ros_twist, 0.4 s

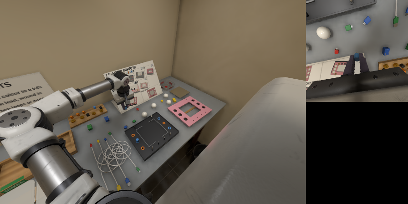R 750 -222 97, 17 1 -99, -3 100 0, 15. Base. Head -38 40. Camera 237 -52 574, 60 -47 -65, -62 -79 0

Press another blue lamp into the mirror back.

twist: {linear: {x: -0.184, y: -0.181, z: -0.009}, angular: {x: 0.00, y: 0.00, z: 0.00}}
gripper: {position: 0.009}
cmd_vel: {linear: {x: 0.000, y: 0.000}, angular: {z: 0.000}}
head: {pan: 0.00, tilt: 0.00}
